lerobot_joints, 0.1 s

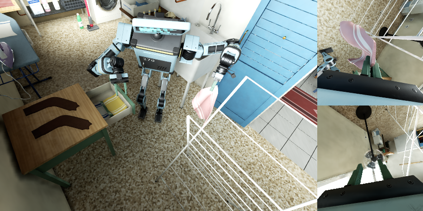R joints 76 37 -35 135 33 -81 38, 540 -134 1035, 82 38 -43, -42 91 0, 44. L joints 102 115 -53 133 107 -70 -85, 351 443 1042, 48 -15 -87, 82 -27 50, 4. Torso joints 376. Base. Camera 1139 139 1806, -59 -3 -81, -18 98 10
{"right_j1.pos": 75.8, "right_j2.pos": 37.5, "right_j3.pos": -35.4, "right_j4.pos": 134.5, "right_j5.pos": 33.4, "right_j6.pos": -81.1, "right_j7.pos": 38.1, "right_grip.pos": 40, "left_j1.pos": 101.9, "left_j2.pos": 114.7, "left_j3.pos": -53.2, "left_j4.pos": 133.3, "left_j5.pos": 107.2, "left_j6.pos": -70.1, "left_j7.pos": -85.3, "left_grip.pos": 3, "t1.pos": 376.3, "forward.pos": 0.0, "left.pos": 0.0, "turn_left.pos": 0.0}

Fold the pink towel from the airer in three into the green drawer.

{"right_j1.pos": 75.8, "right_j2.pos": 37.4, "right_j3.pos": -35.4, "right_j4.pos": 134.4, "right_j5.pos": 33.4, "right_j6.pos": -81.0, "right_j7.pos": 38.1, "right_grip.pos": 40, "left_j1.pos": 99.7, "left_j2.pos": 108.2, "left_j3.pos": -48.6, "left_j4.pos": 135.7, "left_j5.pos": 102.4, "left_j6.pos": -69.3, "left_j7.pos": -74.6, "left_grip.pos": 3, "t1.pos": 376.3, "forward.pos": 0.0, "left.pos": 0.0, "turn_left.pos": 0.0}
